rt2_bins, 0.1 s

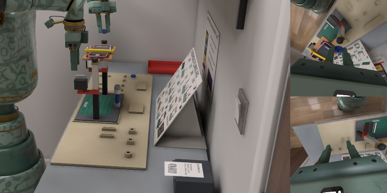R 379 -268 300, 0 1 -100, -9 100 1, 50. L 419 146 320, 13 -27 -96, 86 51 -3, 24. Base. Camera 655 -1549 741, -3 92 -39, 100 5 4

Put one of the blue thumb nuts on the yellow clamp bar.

0 128 128 128 128 128 128 139 125 117 129 131 128 155 255 128 128 128
